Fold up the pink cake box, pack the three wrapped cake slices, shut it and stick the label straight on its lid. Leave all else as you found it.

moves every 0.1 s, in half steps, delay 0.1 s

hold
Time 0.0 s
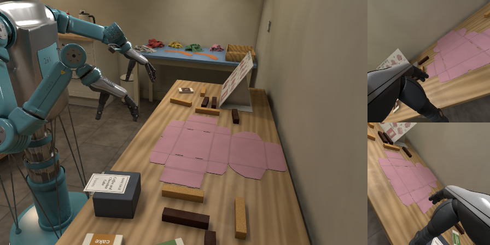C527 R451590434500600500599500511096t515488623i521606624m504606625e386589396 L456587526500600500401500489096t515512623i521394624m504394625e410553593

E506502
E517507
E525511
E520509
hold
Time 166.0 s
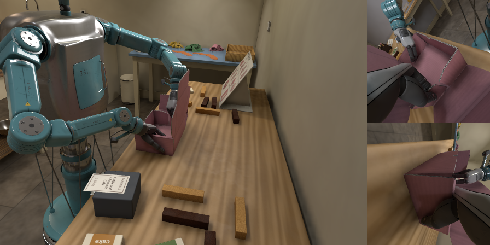C527 R486636460566571475529507595016t512536625i521568624m505566624e401587397 L499630514522597511527483595000t516462624i520450626m504449624e471566595

Lm501501500
Rt505524491i500495499m500497499
Rt506532486i500489497m500494498
R508526498t506533486
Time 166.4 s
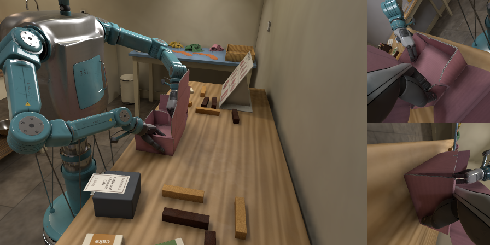C527 R487636460566571475529507595013t512537625i521566623m505565624e401587398 L499630514522597511527483595000t516462624i520450626m505449624e471566595

R506524499
R506524499
R506524499
hold
hold
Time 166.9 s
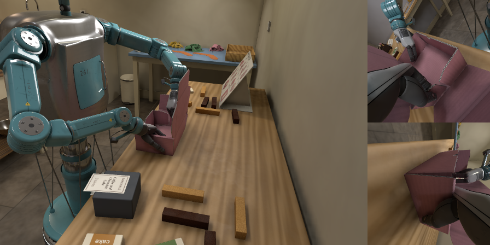C527 R487636459565571474530507595011t512539625i521565624m504564624e401587397 L499630514522597511527483595000t516462624i520450626m505449624e471566595

hold
Ri499492498
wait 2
R506522499t508538480i500486495m500493497
Rt508540478i500485495m500492497
hold
R506520499
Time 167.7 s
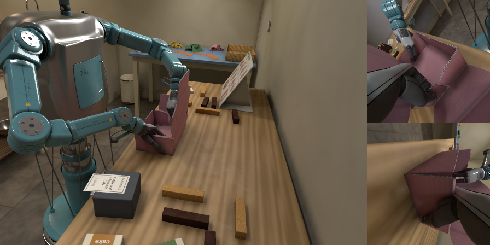C527 R487636459565571474530507595008t512540624i521562623m504562623e401587398 L499630514522597511527483595000t516462624i520450626m505449624e471566595

hold
R506520499
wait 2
Lt501474488i499519491m499500500
hold
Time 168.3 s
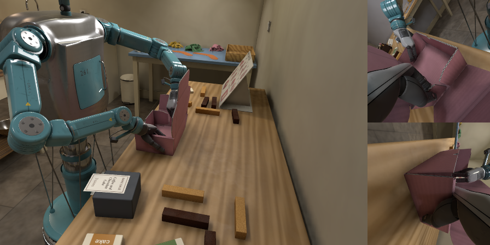C527 R487636459565571473531508595007t513540624i521562623m504562623e401587398 L499630514522597511527483595000t516462624i520449626m504449624e471565595

hold
Li498518492m500500501
R506518499
hold
R506516499
R503514497
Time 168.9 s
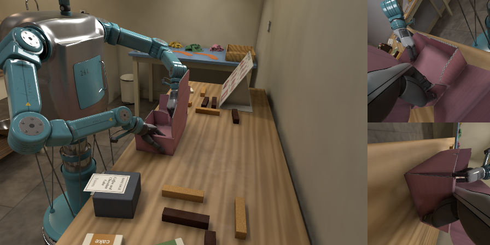C527 R487636459565571473531508595005t513541624i521561623m504562623e401588398 L499630514522597511527483595000t516462624i522449626m504449625e471565595

hold
R505512497
hold
R504512499
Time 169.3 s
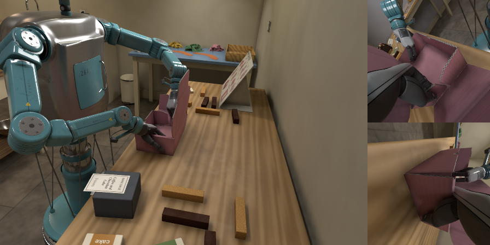C527 R487636459565571472531508595004t513542624i521560623m504561623e401587398 L499630514521597511527483595000t516462624i522449626m504449625e471565595

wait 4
R504516499t506533482i499492497m500497499 Lt500474488m500501499
R504518499t506531484i499494498
R504520501t506530485i499495498m500498499
R504522501t505528486i499496498
R504524501m500499499
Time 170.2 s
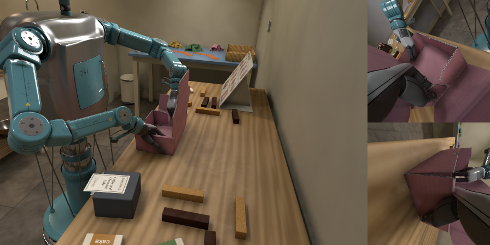C527 R487636459565571472531508595004t513541624i521560623m504561623e401588398 L499630514522597511527483595000t516462624i522449626m504449625e471565595

R504526501t505527487i500497499
hold
R504526501t505527488
Rt505526488i500498499
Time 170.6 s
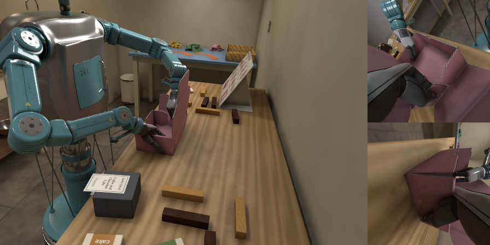C527 R487636459565571473531508595005t513541624i521560622m504561622e401587398 L499630514522597511527483595000t516462624i522449626m504449625e471565595

hold
hold
L503504497t499487495i499509496
L503502497t500501500i500499500m500501500
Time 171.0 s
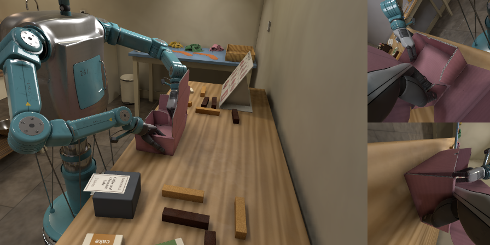C527 R487636459565571473531508595005t513541624i521560622m504561622e401587398 L499630514522597511527483595000t516462624i522449626m504449625e471565595

L503500497m500499500
L506498499t499501500i499499500m500498500
Rm500499500 L506496499t499501500i500499500m500496500
L504490499t499502500i500498500m500496500
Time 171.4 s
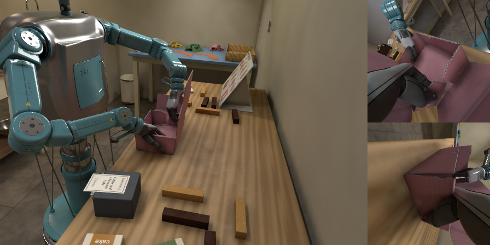C527 R487636459565571474530507595005t512542624i521561622m504562623e401587397 L499629514522597511527483595002t517464624i522446626m504448625e471565595

Rt506524489 L501470498t498508499i500485500m500490500
L500448498t498515499i499483499m500486500
L497432495t499514500i499486499m500486501
L496428484t499508500e510462498
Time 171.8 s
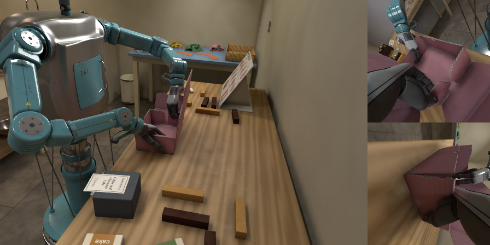C527 R487636460566571475529506596005t512543623i521562622m504563623e401587397 L499621514522597511527483595024t515474624i522433626m504436625e472561596

L491448453492498502500t500500501i500499500e513476478
L487472419484496504500
L483490395479494505500
L482498383477492506500
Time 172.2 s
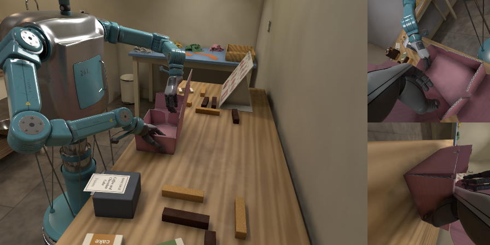C527 R487636460566571475529506596005t512543623i521562622m504563623e401587397 L496611502520598504526491596032t515478625i521430626m504430626e475559588

L482502379476492504500t500499500
L482504381476492504500
L482508391478492503500e498524431
L486514407480494503500e494522440
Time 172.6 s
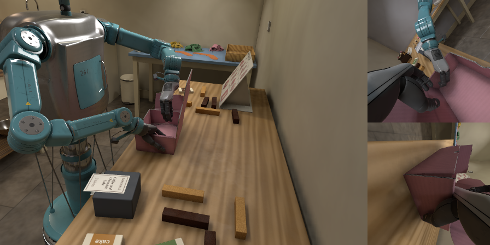C527 R487636460566571475529506596005t512543623i521562622m504563623e401587397 L491611476517598489520508598031t515476625i521430626m504430626e476565572

L492530442
L499544478
L503534495498500500500
hold
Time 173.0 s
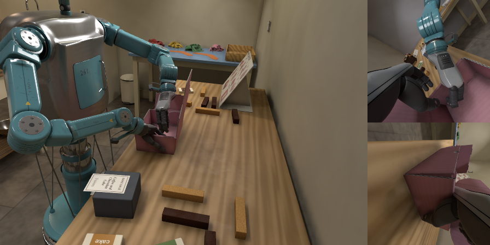C527 R487636460566571476529506596005t512543623i521562623m504563623e401587397 L489617465516597483518514597031t515476625i521430626m504430626e474570567

hold
hold
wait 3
L504504501
hold
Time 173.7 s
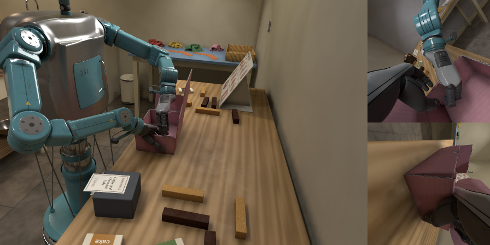C527 R487636460566571476529506596005t512543623i521562623m504563623e401587397 L489618465516597482518515597031t515476625i521430626m504430626e474570567

hold
hold
L503502505500492500500
L505506511500484500500
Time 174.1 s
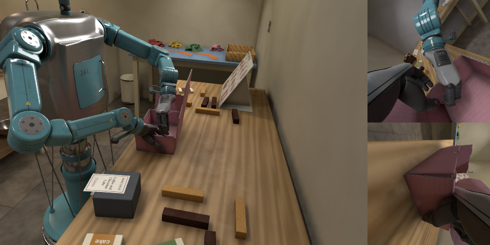C527 R487636460566571476529506596005t512543623i521562623m504563623e401587397 L490618466517597482516515598031t515476625i521430626m504430626e474570567

L505512511
L503516505
L503522503
L503528503
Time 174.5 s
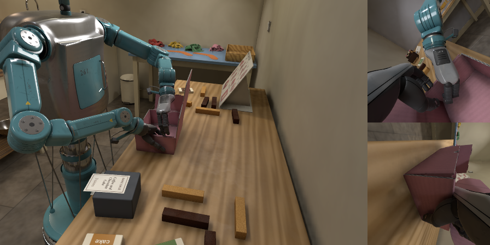C527 R487636460566571475529506596005t512543623i521562623m504564623e401587397 L490619467518597482511517598031t515476625i521430625m504430626e473571569

L506534507
L506540507
L506540507
hold
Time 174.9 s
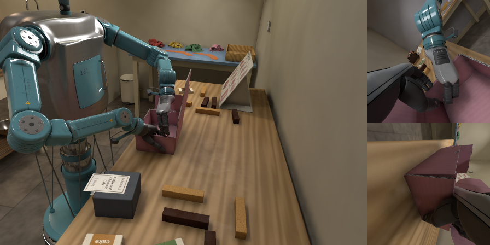C527 R487636460566571475529506596005t512544623i521563623m504564623e401587397 L490620467518596479512519598031t515476625i521430625m504430626e473572570

hold
hold
hold
R501520498t508532483i499489497m500494498 L505512505t500506500i501494501m500494500
R501516498t508534480i499487496m500493497 L504488507t500509500i501489501m500491500
